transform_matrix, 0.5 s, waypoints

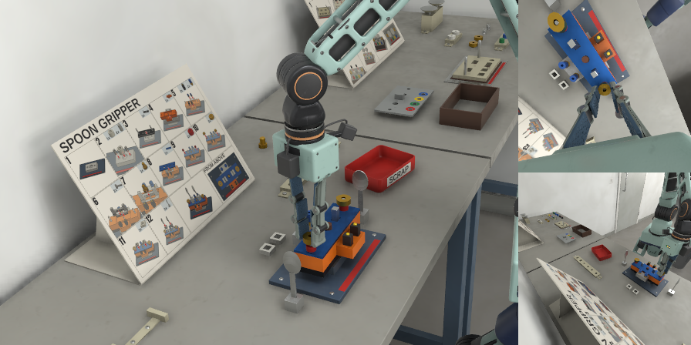R 433 134 114, 0 0 -100, -88 48 0, 25. Base. Camera 122 1139 814, 32 -82 -48, -94 -32 -8
matrix: -0.478 -0.878 0.000 0.433 -0.878 0.478 -0.001 0.134 0.001 0.000 -1.000 0.114; gripper: 0.025
base: 0.000 0.000 0.000

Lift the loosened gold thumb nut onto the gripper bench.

matrix: 0.541 -0.841 -0.002 0.432 -0.841 -0.541 0.000 0.134 -0.001 0.001 -1.000 0.117; gripper: 0.015
